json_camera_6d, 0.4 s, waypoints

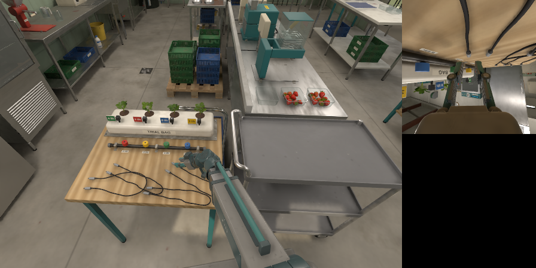R -110 147 1011, -64 17 75, -53 61 -59, 26. Base. Camera 882, 0 -70 -72
{"arm": {"position": [-0.110, 0.147, 1.011], "rotation": [0.552, 0.778, 0.302, -0.531, 0.607, -0.591], "gripper": 0.026}, "base": [0.000, 0.000, 0.000]}

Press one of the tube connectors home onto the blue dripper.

{"arm": {"position": [-0.135, 0.157, 1.045], "rotation": [0.550, 0.774, 0.314, -0.526, 0.612, -0.590], "gripper": 0.021}, "base": [0.000, 0.000, 0.000]}
